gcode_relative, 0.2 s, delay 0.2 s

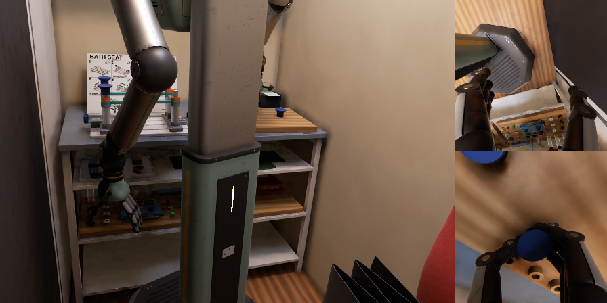R 424 -632 850, 0 -1 -100, -34 94 -1, 27, tips 0 -20 143, 23 15 145, 0 25 147, -23 15 145. L 75 250 670, 0 2 -100, 66 75 2, 126, tips 0 76 145, 23 -74 147, 0 -74 147, -23 -74 147. Base. Camera -900 644 1301, 71 -61 -35, -63 -78 6

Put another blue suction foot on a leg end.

T1 G91 G1 X0.2 Y-0.3 Z11.0 A0.0 B0.0 C0.0 S10.4
